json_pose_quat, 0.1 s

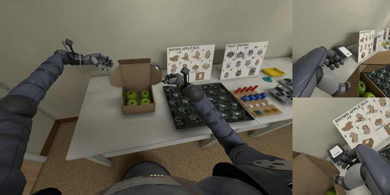R 579 -176 222, 59 67 -46, 75 -66 0, 23, tips 15 28 124, 21 66 125, 4 66 125, -13 66 122, -28 69 109. L 687 159 272, -32 -80 -52, -92 39 -4, 46, tips 15 -16 124, 21 -77 125, 4 -77 125, -13 -78 121, -28 -80 109. Camera 127 -9 609, 64 -7 -77, -12 -99 0
{"right": {"position": [0.579, -0.176, 0.222], "rotation": [0.216, -0.778, -0.351, -0.474], "gripper": 0.023, "thumb": [0.015, 0.028, 0.124], "index": [0.021, 0.066, 0.125], "middle": [0.004, 0.066, 0.125], "ring": [-0.013, 0.066, 0.122], "little": [-0.028, 0.069, 0.109]}, "left": {"position": [0.687, 0.159, 0.272], "rotation": [0.402, 0.474, -0.730, 0.285], "gripper": 0.046, "thumb": [0.015, -0.016, 0.124], "index": [0.021, -0.077, 0.125], "middle": [0.004, -0.077, 0.125], "ring": [-0.013, -0.078, 0.121], "little": [-0.028, -0.080, 0.109]}}

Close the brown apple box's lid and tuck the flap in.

{"right": {"position": [0.585, -0.180, 0.226], "rotation": [0.219, -0.776, -0.356, -0.473], "gripper": 0.022, "index": [0.021, 0.065, 0.125]}, "left": {"position": [0.690, 0.143, 0.239], "rotation": [0.430, 0.470, -0.715, 0.288], "thumb": [0.015, -0.016, 0.125], "index": [0.021, -0.077, 0.126]}}
